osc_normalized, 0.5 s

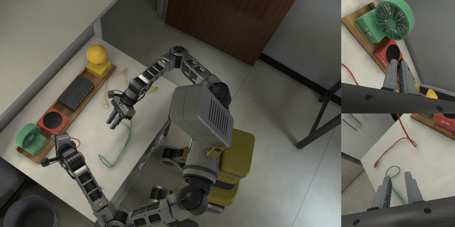R 451 -20 175, 34 67 -67, 70 -65 -30, 26. L 638 123 207, 67 -44 -60, 21 -66 72, 7. Base. Camera 214 473 1516, 0 -42 -91, -96 -27 12

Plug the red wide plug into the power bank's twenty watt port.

[0.337, -0.267, -0.084, 0.405, 0.077, -0.333, 0.54, -0.049, -0.465, -0.267, 0.078, -0.102, -0.257, 1.00, 0.000, 0.000, 0.000]
